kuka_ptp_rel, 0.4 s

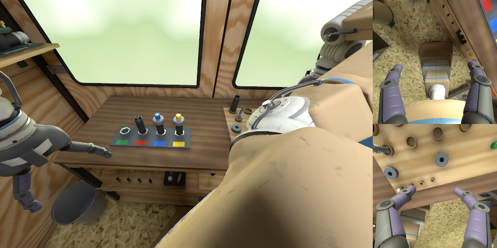R joints 44 139 -77 87 -69 35 -148, -31 -696 201, -1 0 -100, -95 -30 1, 74, tips 0 -46 146, 0 45 146. L joints 135 -12 -107 81 -71 45 -86, 347 -2 253, 0 0 -100, 0 -100 0, 126, tips 0 75 146, 0 -74 147. Torso joints 429. Base. Head -52 45. Camera 75 -68 541, 43 -55 -71, -79 -62 0

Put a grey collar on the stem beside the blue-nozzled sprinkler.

R: PTP_REL {A1 1.72, A2 -5.51, A3 -5.35, A4 -5.51, A5 3.65, A6 -1.51, A7 -1.23}
L: PTP_REL {A1 0.02, A2 -0.11, A3 -0.02, A4 -0.11, A5 -0.01, A6 0.05, A7 -0.01}
